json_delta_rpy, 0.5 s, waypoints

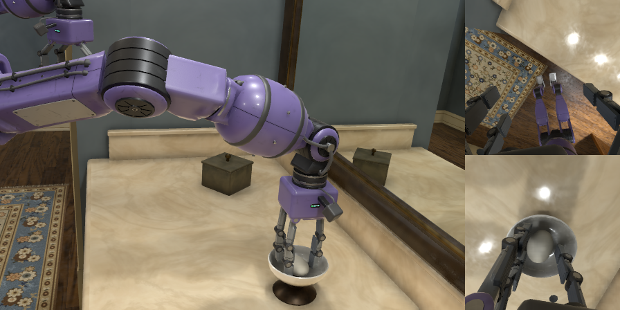R 394 -728 79, 0 0 -100, 68 -74 0, 49. L 488 -20 307, 0 0 -100, 0 -100 0, 128. Camera -385 -984 584, 83 45 -34, 49 -87 6

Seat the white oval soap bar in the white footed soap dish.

{"right": {"position": {"x": -2.2, "y": 3.8, "z": 59.9}, "rotation": {"roll": -0.1, "pitch": 0.0, "yaw": 0.0}, "grip": 0.63}}
